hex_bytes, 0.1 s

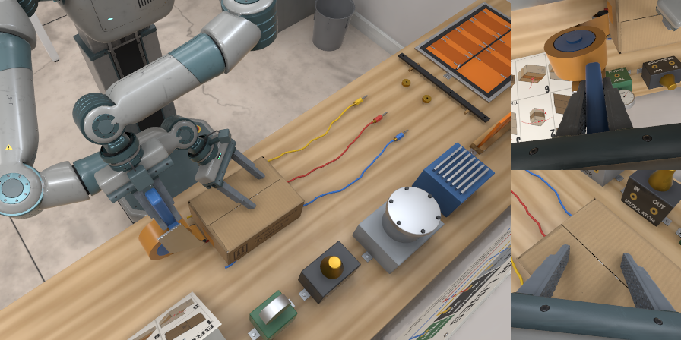R 14 932 480, 67 72 -18, -27 0 -96, 79. L -165 766 328, 31 90 -29, 80 -9 59, 22. Base. Camera 1053, 1 87 50, 100 -2 0

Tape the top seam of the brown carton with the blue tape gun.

80080080080080080062581F81C844800800800FFF800800800
